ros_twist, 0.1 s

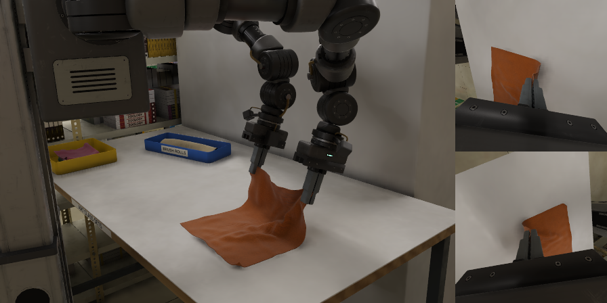R 471 -114 118, -34 -4 -94, -93 -13 35, 2. L 438 119 117, -35 -5 -94, 93 13 -35, 2. Base. Camera 22 -938 514, 29 91 -29, 95 -32 -4

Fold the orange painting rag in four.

right_twist: {linear: {x: 0.000, y: 0.000, z: 0.000}, angular: {x: 0.00, y: 0.00, z: 0.00}}
right_gripper: {position: 0.000}
left_twist: {linear: {x: 0.000, y: 0.000, z: 0.000}, angular: {x: 0.00, y: 0.00, z: 0.00}}
left_gripper: {position: 0.000}
cmd_vel: {linear: {x: 0.000, y: 0.000}, angular: {z: 0.00}}
